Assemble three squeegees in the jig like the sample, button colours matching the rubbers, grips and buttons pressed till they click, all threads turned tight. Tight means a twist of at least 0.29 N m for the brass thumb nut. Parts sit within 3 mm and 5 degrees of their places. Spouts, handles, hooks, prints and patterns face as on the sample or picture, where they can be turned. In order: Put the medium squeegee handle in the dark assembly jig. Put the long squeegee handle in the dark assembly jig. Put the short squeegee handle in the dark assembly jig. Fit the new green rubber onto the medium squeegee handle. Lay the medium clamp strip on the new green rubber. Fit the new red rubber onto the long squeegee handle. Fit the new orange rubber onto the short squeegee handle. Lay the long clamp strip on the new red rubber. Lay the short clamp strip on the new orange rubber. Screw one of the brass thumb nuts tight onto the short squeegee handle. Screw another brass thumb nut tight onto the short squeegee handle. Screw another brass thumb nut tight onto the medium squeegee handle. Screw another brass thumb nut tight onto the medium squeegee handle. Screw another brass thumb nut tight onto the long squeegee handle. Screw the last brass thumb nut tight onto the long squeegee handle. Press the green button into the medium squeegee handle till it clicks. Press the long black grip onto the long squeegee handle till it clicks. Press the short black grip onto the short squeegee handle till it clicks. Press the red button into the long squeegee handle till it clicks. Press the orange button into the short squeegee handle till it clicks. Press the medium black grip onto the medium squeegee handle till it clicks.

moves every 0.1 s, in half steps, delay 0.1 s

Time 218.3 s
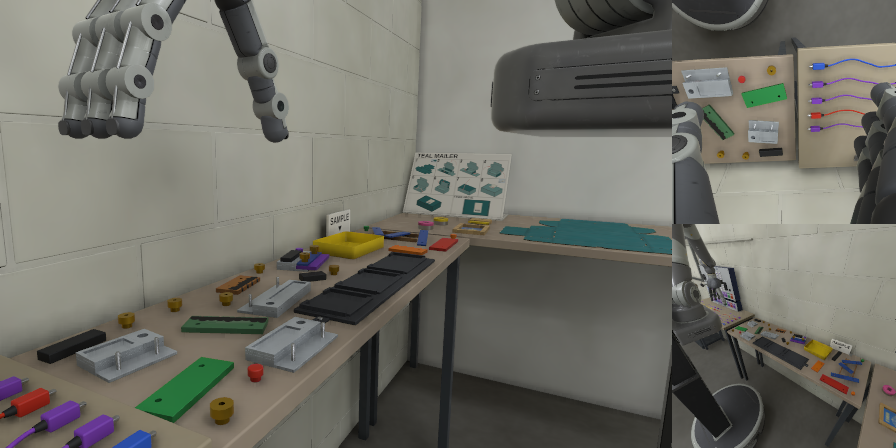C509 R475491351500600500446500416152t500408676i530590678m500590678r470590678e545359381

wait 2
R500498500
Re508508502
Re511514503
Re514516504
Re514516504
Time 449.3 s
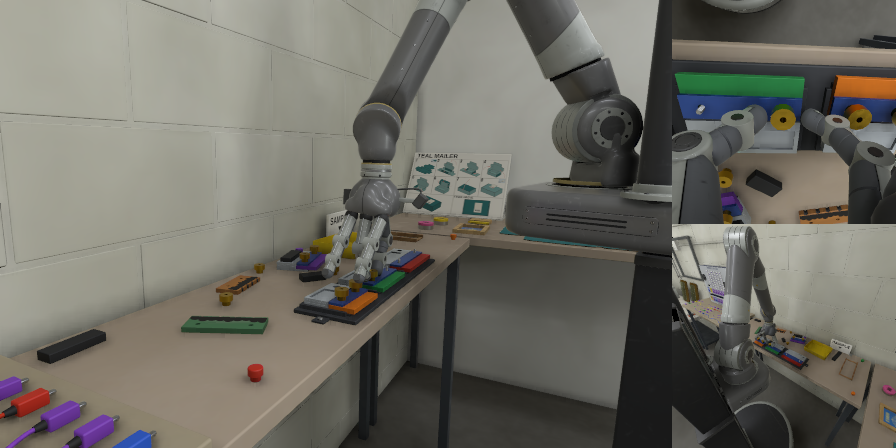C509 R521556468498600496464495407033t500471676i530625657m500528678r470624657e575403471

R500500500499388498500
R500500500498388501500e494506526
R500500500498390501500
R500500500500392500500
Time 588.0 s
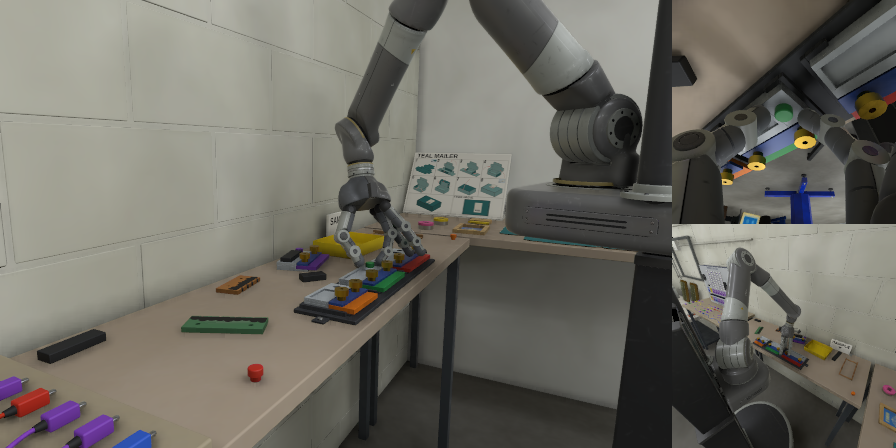C509 R521556494511596475595498531026t500474676i530613666m500524679r470611668e555419456

R502482499505500501500i500504497r500505496
R501488497512500505500t500501500i500508494m500500499r500509493
R501494497517500506500i500509493r500511492
R503498498519500505500i500507494r500509493
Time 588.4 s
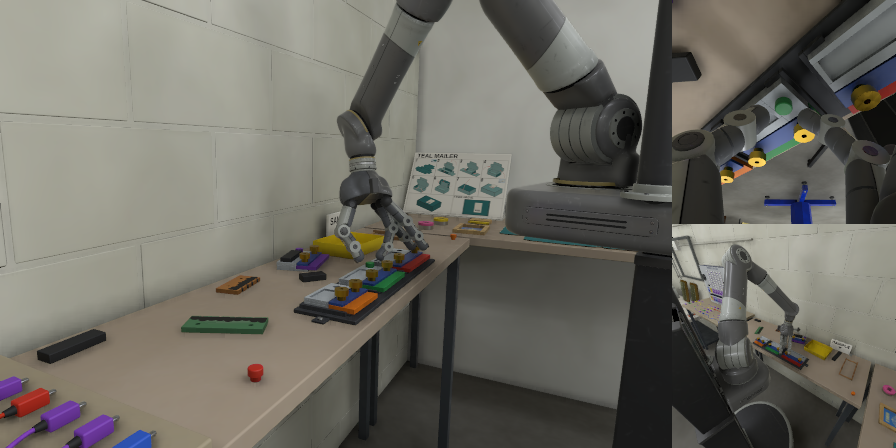C509 R522553494509598481595498531027t500474676i530618663m500524678r470617663e558417453

R503498498520500507500i500504496
R502498496520498507500i500503497r500502498
R505498497517498506500i500504496r500503497
R503500498514500504500r500504496
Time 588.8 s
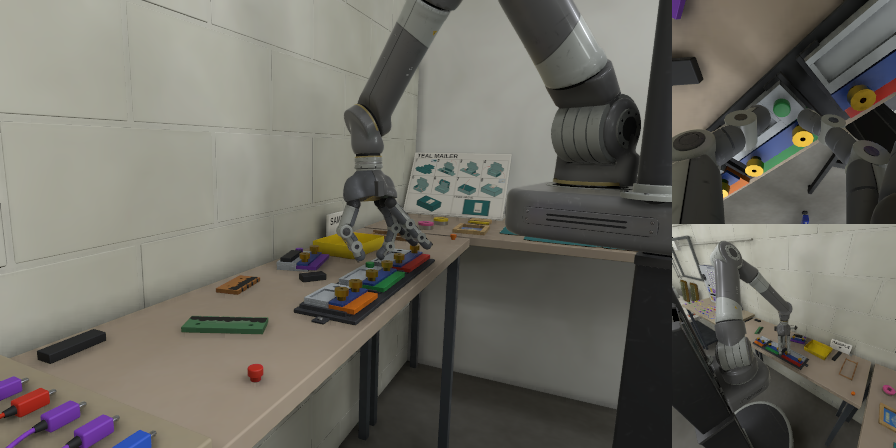C509 R522553493504600495595498532026t500474676i530621661m500524678r470621660e564414445

R500498500509500504500
Rr500504496
R500500500r500503497
hold
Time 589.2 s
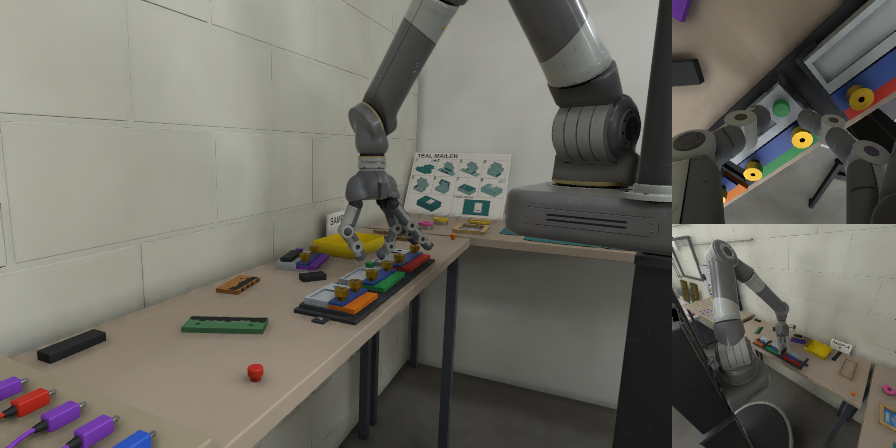C509 R522553493502600501595498531026t500474676i530621661m500524678r470622660e567413441

hold
R500500500t500505500i500504496m500496500
R500502500
Rt500505500m500496500
R500502500t500505500m500495500
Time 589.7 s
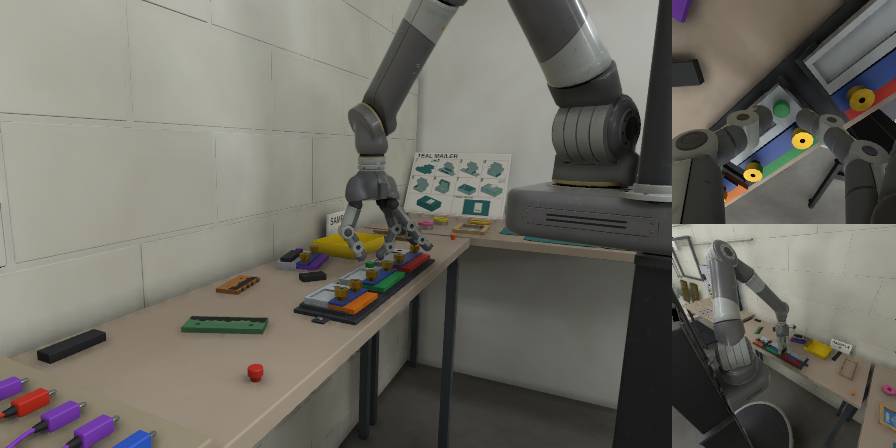C509 R522553493502600501595498531022t500476676i530620661m500522678r470621661e566414441

R500502500t500505500
R500504500t500505500m500495500
R500510500t500505500m500495500
R500514500t500505500m500495500
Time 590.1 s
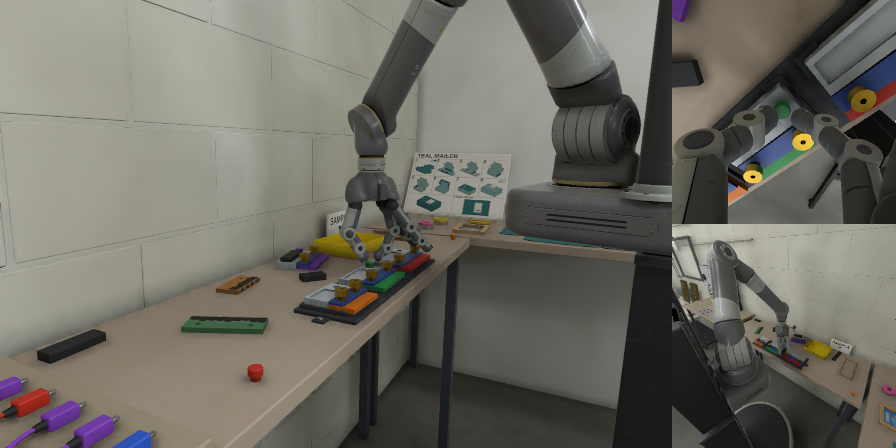C509 R522554493502600501595498531010t500483676i530620661m500516678r470621661e566414441

R500516500t500505500m500495500
R502518499t500504500m500501500e484514493
R503524501t500505500m500501500e483518494
R504530500t500504498i500504496m500491497e481518499
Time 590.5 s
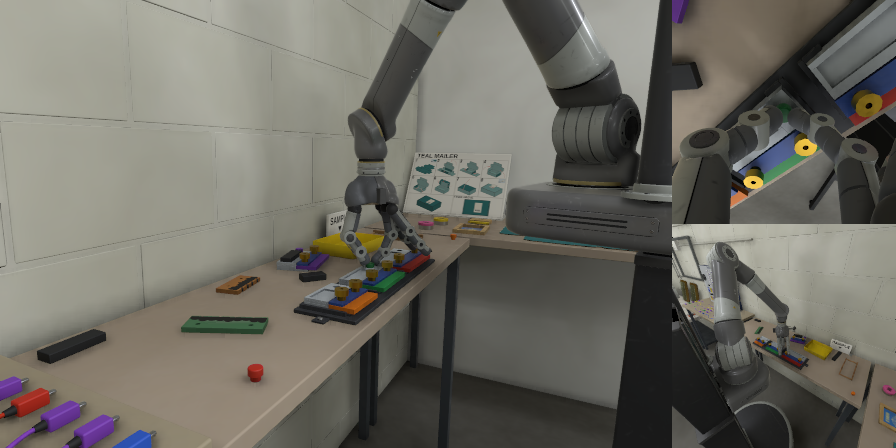C509 R522556493501600501595499531004t500487676i530620661m500514678r470621661e564415440

Ri500503498r500502498e482516501
R507528500i500502498r500501499
Ri500501499r500501499
hold
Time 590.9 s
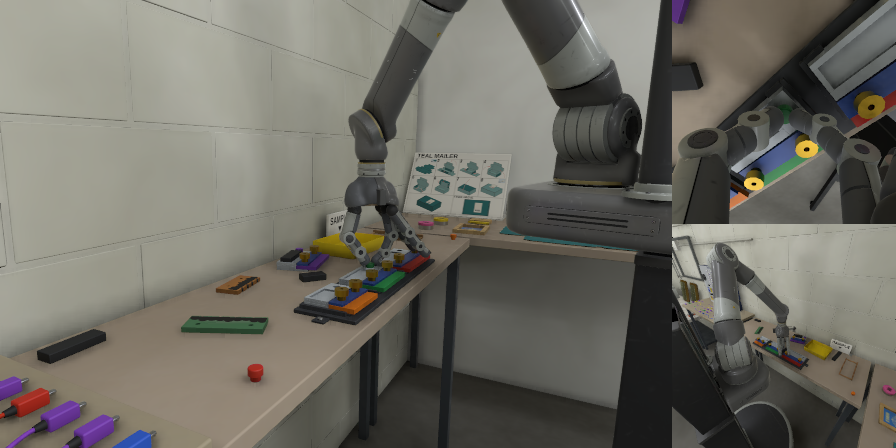C509 R522556493501600501595499531004t500487674i530621660m500515677r470619662e563416440

Ri500497503r500502498
R505530501
R504532500
R504532500i500501499r500503497
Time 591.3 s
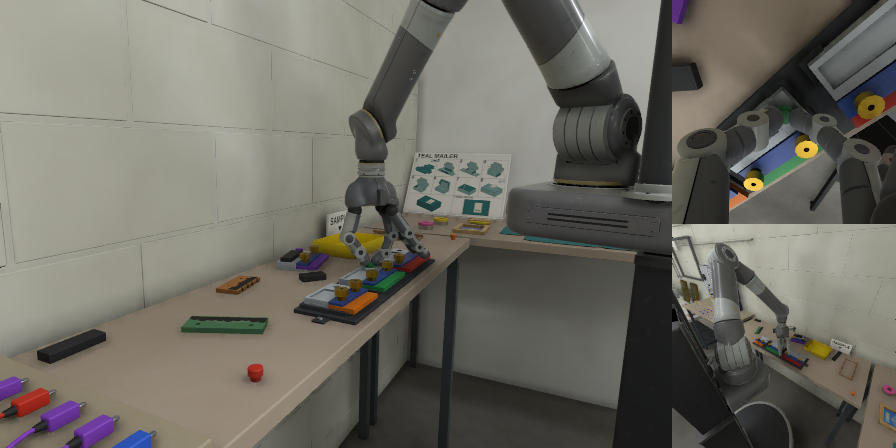C509 R522556493500600501595499531004t500487674i530619662m500515677r470617664e563416440

hold
hold
R504518500t500502501m500492499r500503498
R505504501t500494502i500502498m500501500
R503484510t500486502i500504496m500511501r500505496
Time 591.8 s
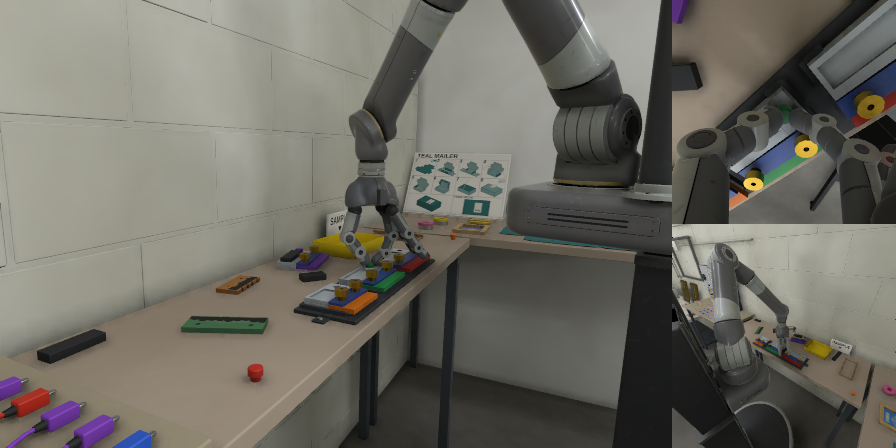C509 R522556493501600501595499531004t500487674i530620661m500514677r470615665e564416440

R501464522501496497500t500483501i500504496m500515500r500505496
R500460556502490499500t500486501r500505496
R501472587501484502500t500492500r500505496
R500488613501480502500t500497500r500505495
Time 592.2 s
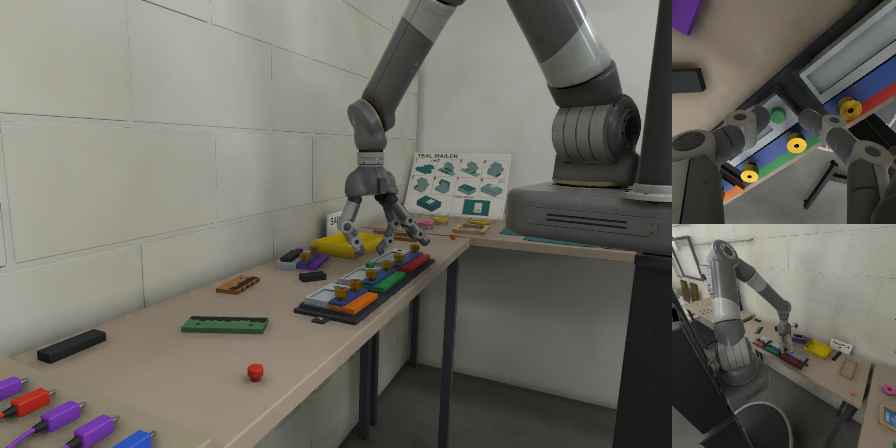C509 R522550499502600501594498535031t500472676i530624657m500526678r470620661e566413443

R502496624501478502500
R500500625503478501500
R501500626503478501500
R501500626504478502500
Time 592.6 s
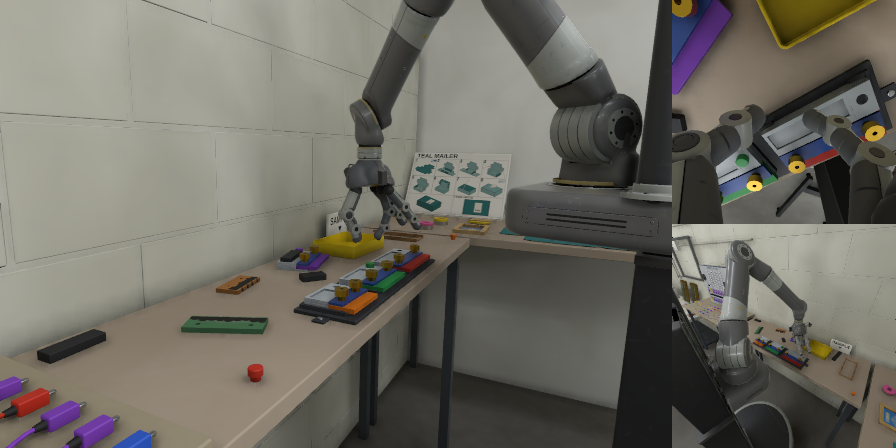C509 R522548526500600502587499550036t500469676i530624657m500529678r470624657e560414460

R501500626502478503500
R501500626504478502500
R501500626504478502500
R500500625504478502500
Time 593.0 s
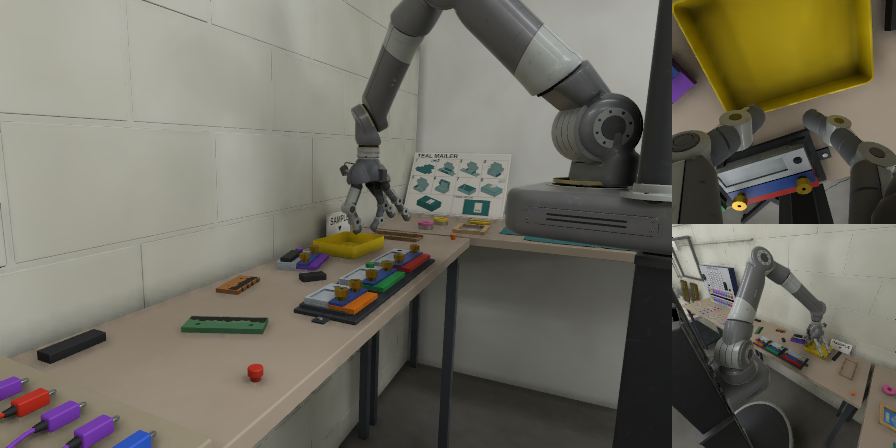C509 R523548554499600504577498564036t500469676i530624657m500529678r470625657e555419479

R500500625504478502500
R500502620504480502500
R501504610504482502500
R499508586504486502500
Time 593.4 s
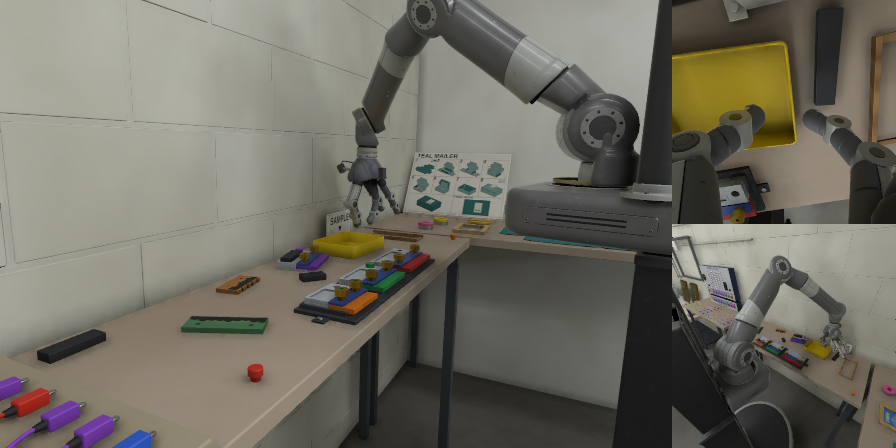C509 R523548582498600505565498576036t500469676i530624657m500529678r470625657e553428499

R500514560503490501500
R498520529503494501500
R498522508
hold
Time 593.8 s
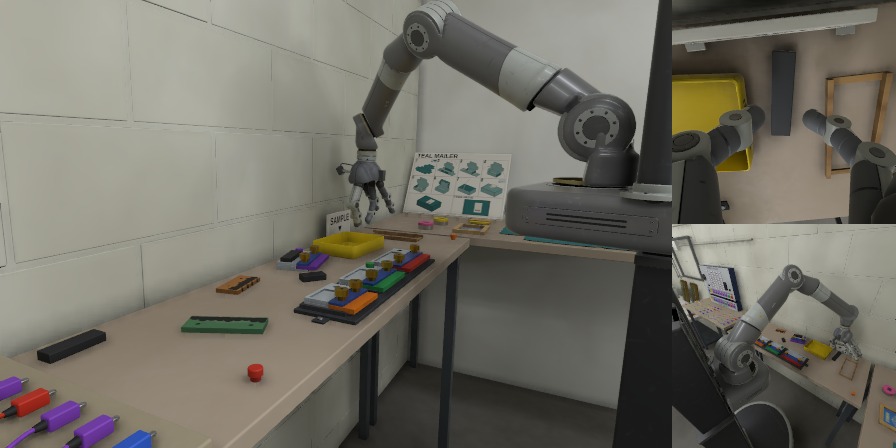C509 R523552596497600506558497582036t500469676i530624657m500529678r470625657e553435510

R499504498
hold
hold
hold
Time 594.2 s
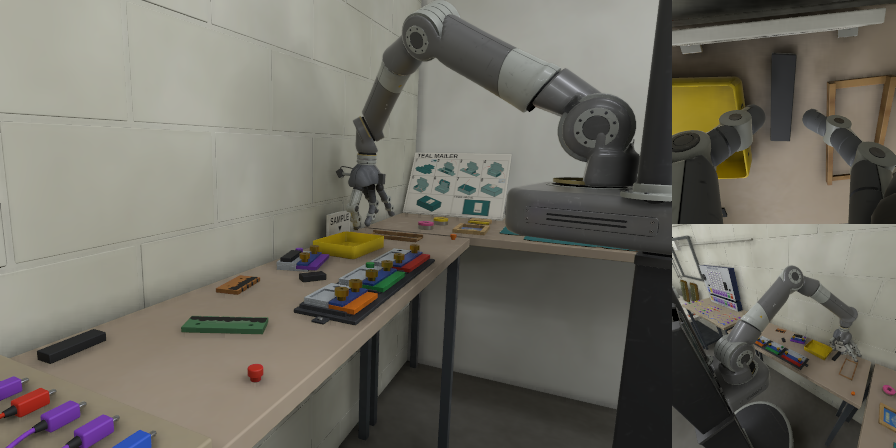C509 R523553596496600506558497582036t500469676i530624657m500529678r470625657e553435510

hold
R501502502497500502500t500502500m500498500r500500501
R502508503493500504500t500508498i500497503m500489497r500496503
R505514504491500508500t500503499i500500501m500497499r500499501
R505518504491500508500t500499500i500501500m500501501r500501500
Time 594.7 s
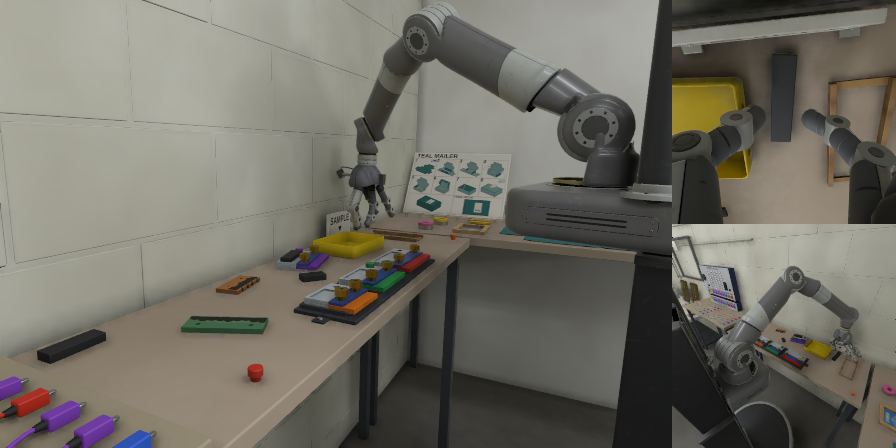C509 R523554596495600505558499582035t500470676i530624657m500528678r470625657e554436512

R502522503493500504500t500497501
R500526500495500503500
R500524500
R504520502r500501499
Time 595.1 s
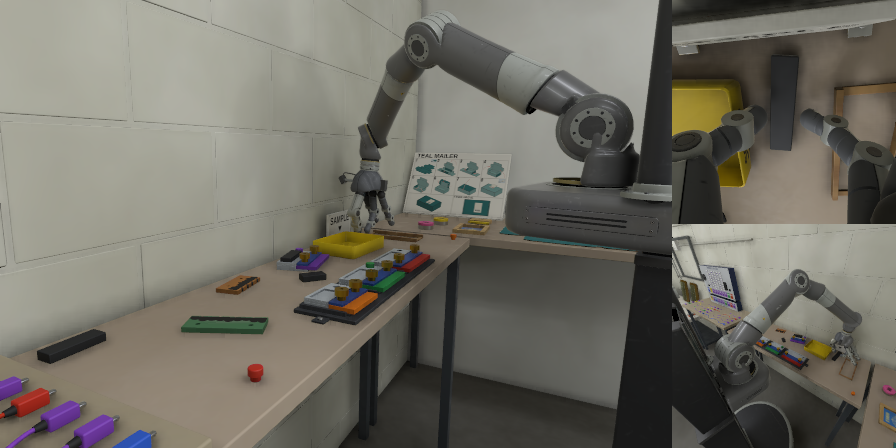C509 R523559597491600498558507581032t500471676i530624658m500526678r470624658e555439517

R506514506
R506506510i500502498
R506500510502500499500
R506500506505500497500
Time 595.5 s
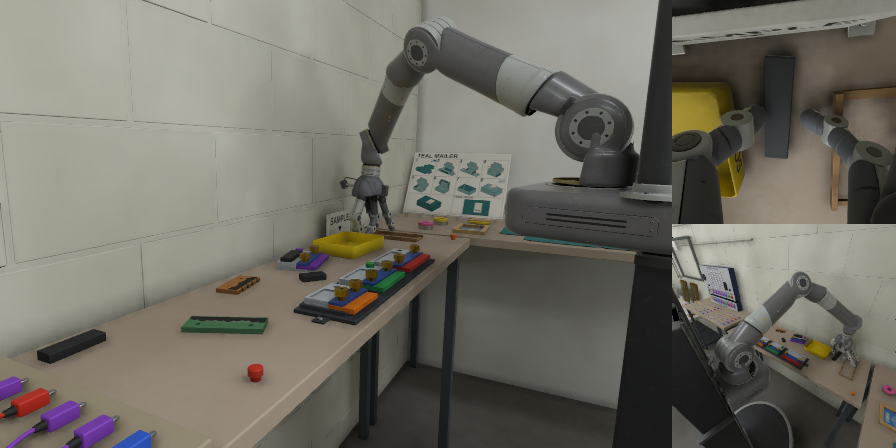C509 R524562598491600498558507581032t500471676i530623658m500526678r470623658e556441519

R500502500509500495500
R498504497509500495500
R498504497509500495500
R499504498508500493500
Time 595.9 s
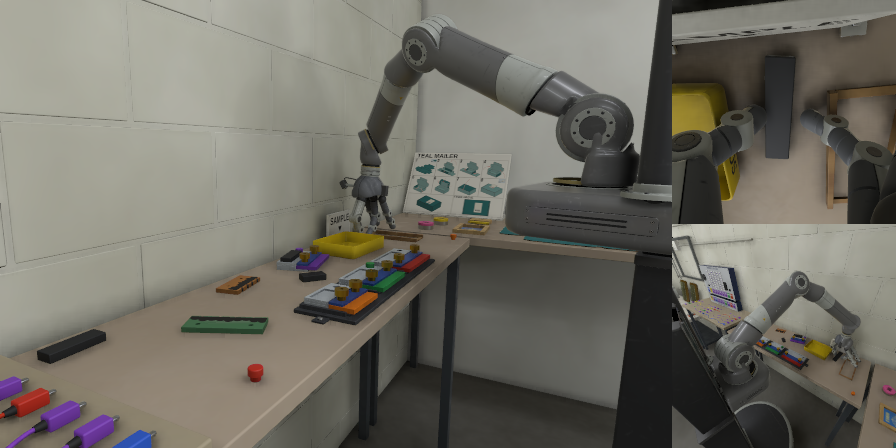C509 R525562598493600502558502582033t500471676i530623659m500527678r470623658e554440517

hold
hold
hold
hold
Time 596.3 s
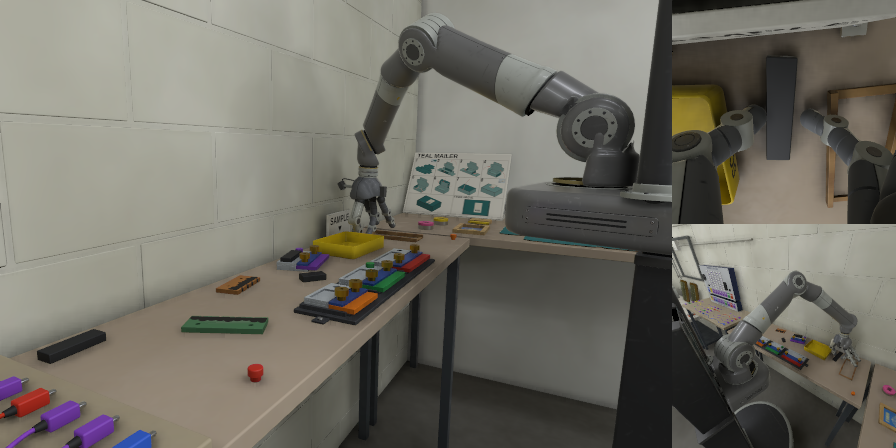C509 R524563598496600506558497582033t500470676i530623659m500527678r470623658e552441514

hold
Rt500505500i500502498m500495500
hold
Rt500505500m500495500
Rt500505500m500495500
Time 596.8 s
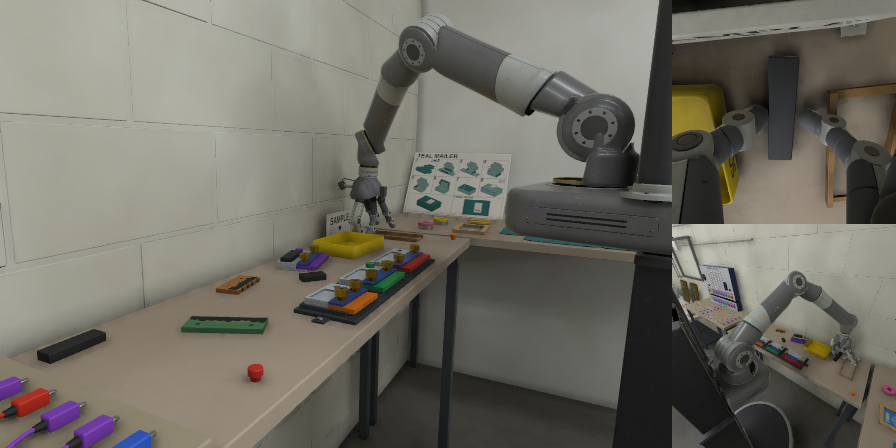C509 R524563598496600506558497582027t500473676i530622659m500523678r470623658e552441514

Rt500501500m500499500
Rt500503499i500501499m500494498r500499500
Rt500505498i500496503m500492497r500495504
Rt500506498i500494505m500491497r500493506
R500500500i500494505r500495504
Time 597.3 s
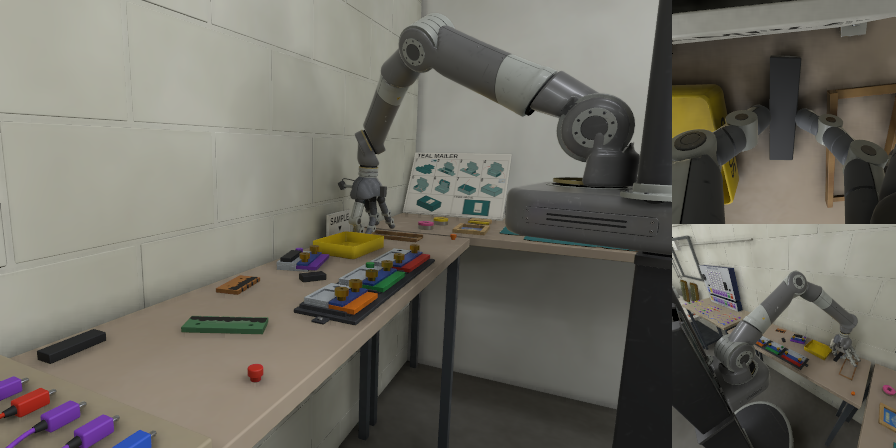C509 R524563598496600506558497582023t500475676i530620661m500521678r470619662e552441514

R500494500i500496503m500492498r500497502
R500488500r500497502
R500480500i500498501r500497502
R500480500i500499501r500495503
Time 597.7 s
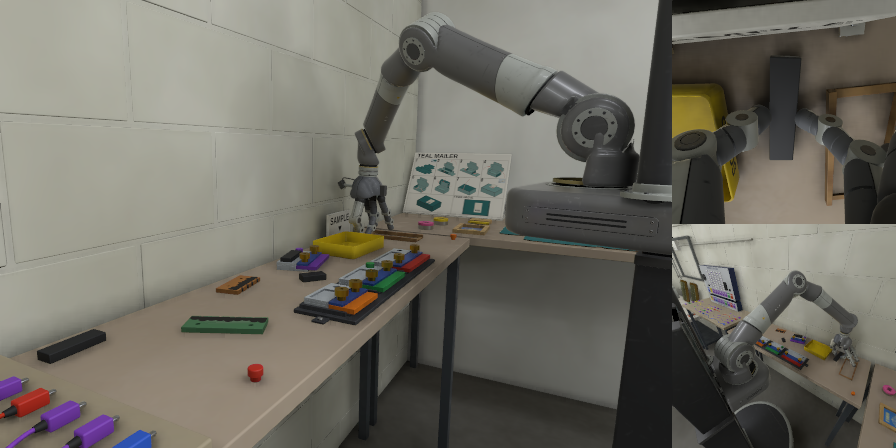C509 R524562598497600506558497582022t500475676i530613667m500521678r470613667e552440514

R500488500i500497502
R500496500i500496502r500496503
Ri500498501r500496502
Ri500498501r500497502
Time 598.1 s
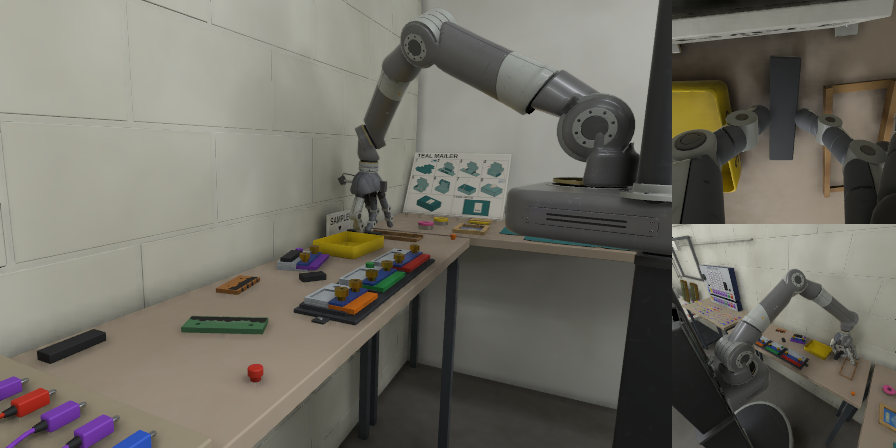C509 R525559598496600506558497582022t500475676i530609670m500521678r470608670e553439513

R500498500i500496502r500499500
R500486500r500498501
R500474496500502500500i500496502r500498501
R502464483500508500500i500496502r500497501e498480473
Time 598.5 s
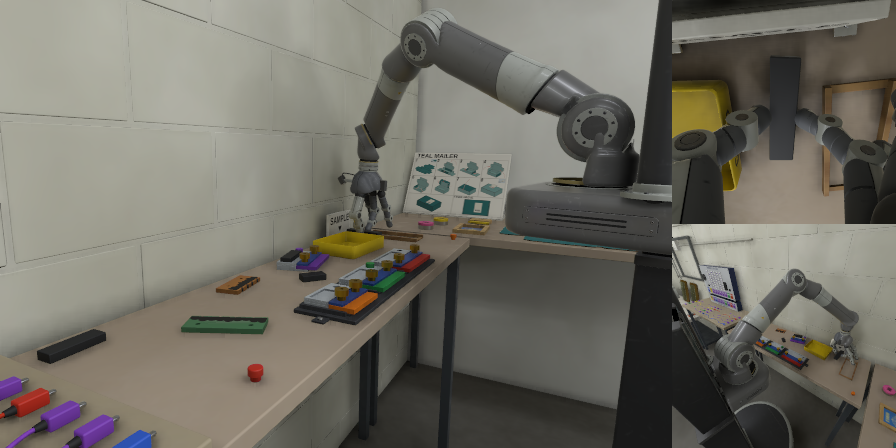C509 R524558598497600506558497582022t500475676i530605672m500521678r470605672e553438513

R504460463500518500500
R508468438498532501500i500497501r500498501
R511480415497544499500
R514492395499552498500
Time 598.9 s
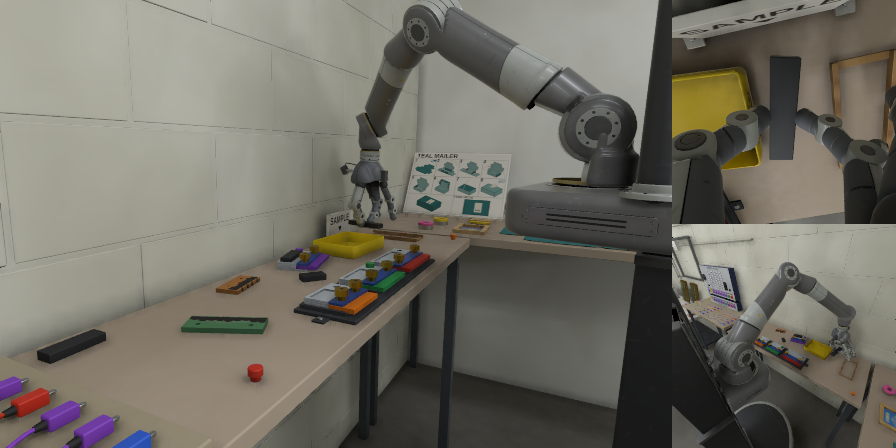C509 R525550590497600506569498573022t500475676i530601673m500521678r470602673e553431504

R515498385499558498500
R516500380499562498500
R517502382499562498500
R515502381499560498500
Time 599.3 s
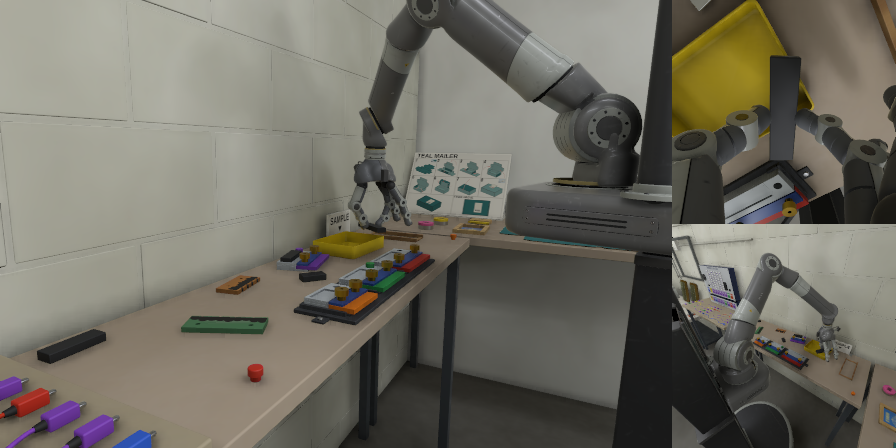C509 R529549566500600507593498537022t500475676i530600673m500521678r470601674e551424483

R515500381499560498500
R516500380499560498500e505500389
R517502384499558498500
R513504398501552497500
